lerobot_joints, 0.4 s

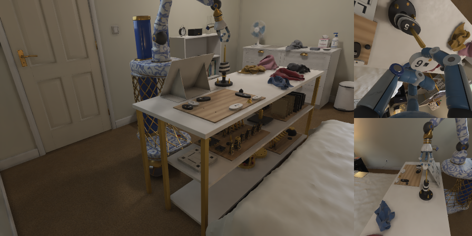R joints 1 16 43 106 5 48 -53, 397 326 1104, 2 35 -94, 0 94 35, 40, tips 0 29 102, 24 12 148, -24 13 148. Torso joints 582. Base. Camera 1458 -1053 1249, -70 59 -40, 66 75 -5
{"j1.pos": 0.6, "j2.pos": 16.0, "j3.pos": 42.7, "j4.pos": 106.2, "j5.pos": 5.3, "j6.pos": 48.0, "j7.pos": -53.4, "grip.pos": 28, "thumb_x.pos": 0.0, "thumb_y.pos": 28.8, "thumb_z.pos": 102.4, "index_x.pos": 24.3, "index_y.pos": 11.9, "index_z.pos": 147.7, "middle_x.pos": -24.4, "middle_y.pos": 12.6, "middle_z.pos": 147.9, "t1.pos": 582.1, "forward.pos": 0.0, "left.pos": 0.0, "turn_left.pos": 0.0}

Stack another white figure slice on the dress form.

{"j1.pos": -0.9, "j2.pos": 17.1, "j3.pos": 43.3, "j4.pos": 107.3, "j5.pos": 5.0, "j6.pos": 46.2, "j7.pos": -53.2, "grip.pos": 17, "thumb_x.pos": 0.0, "thumb_y.pos": 28.7, "thumb_z.pos": 102.4, "index_x.pos": 8.7, "index_y.pos": 10.8, "index_z.pos": 142.9, "middle_x.pos": -8.7, "middle_y.pos": 10.5, "middle_z.pos": 143.0, "t1.pos": 582.1, "forward.pos": 0.0, "left.pos": 0.0, "turn_left.pos": 0.0}
